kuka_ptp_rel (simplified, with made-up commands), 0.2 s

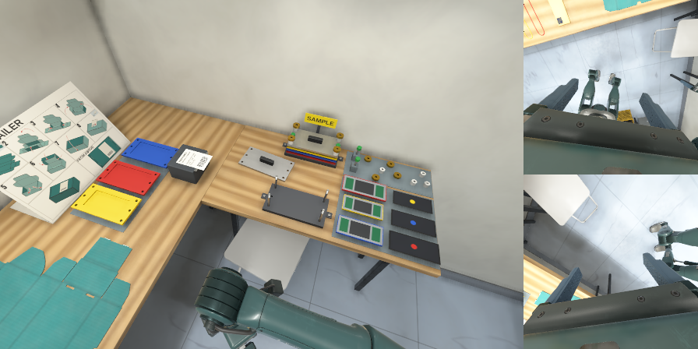R joints 107 57 -98 84 -83 98 -52, 503 -368 1051, 1 -2 -100, -98 19 -1, 110. L joints 146 -7 -131 44 -22 107 -140, 453 -1 1307, 0 0 -100, 0 -100 0, 110. Torso joints 390. Base. Camera 397 -327 1654, 44 -46 -77, -70 -71 2

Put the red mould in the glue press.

R: PTP_REL {A1 -0.08, A2 -0.04, A3 0.00, A4 -0.18, A5 -0.01, A6 -0.04, A7 -0.13}
L: PTP_REL {A1 -0.18, A2 -0.19, A3 -0.03, A4 -0.36, A5 -0.02, A6 0.13, A7 -0.05}
SET_base({forward 0.8, left -0.4, turn_left -0.09})
